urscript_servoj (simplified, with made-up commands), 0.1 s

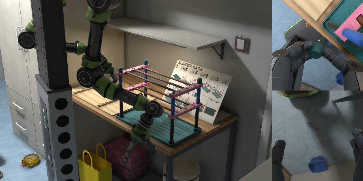R joints 53 -20 97 -31 -102 -52, 151 -407 79, 0 0 -100, 100 0 0, 126, tips 0 -75 146, 12 74 147, -12 74 147. L joints -24 -48 132 15 -41 157, 227 133 211, 7 -4 -100, 77 -63 8, 11, tips 0 14 144, 12 -15 146, -12 -13 146. Torso joints 839. Base. Camera -502 -1652 1007, 42 82 -39, 89 -45 0
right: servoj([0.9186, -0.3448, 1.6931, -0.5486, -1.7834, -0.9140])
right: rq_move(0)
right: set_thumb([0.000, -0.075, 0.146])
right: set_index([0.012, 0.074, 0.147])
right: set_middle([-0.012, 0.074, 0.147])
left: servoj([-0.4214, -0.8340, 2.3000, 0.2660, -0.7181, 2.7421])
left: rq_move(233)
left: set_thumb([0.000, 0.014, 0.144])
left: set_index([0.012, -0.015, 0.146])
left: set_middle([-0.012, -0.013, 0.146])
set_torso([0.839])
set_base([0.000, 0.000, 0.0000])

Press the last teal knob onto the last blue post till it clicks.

right: servoj([0.9198, -0.3436, 1.6918, -0.5489, -1.7829, -0.9151])
left: servoj([-0.6500, -0.6974, 2.3883, 0.1625, -0.9245, 2.8912])
left: rq_move(255)
left: set_thumb([0.000, -0.009, 0.132])
left: set_index([0.012, 0.004, 0.138])
left: set_middle([-0.012, 0.005, 0.138])
set_base([0.000, 0.000, -0.0001])
